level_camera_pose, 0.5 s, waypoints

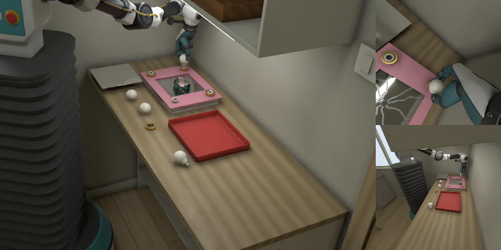R 40 936 1947, 17 93 -33, -43 38 82, 35, tips 15 23 124, 24 73 125, 6 73 125, -10 42 56, -22 41 51. Base. Camera 1033, 3 55 83, 100 -6 0
R510734737517593467457538582035t500500500i500500500m500500500r500500500l500500500 B500500500

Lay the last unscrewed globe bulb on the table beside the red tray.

R510733737519593467453538580020t502522494i498488497m500488496r500501500l501500500
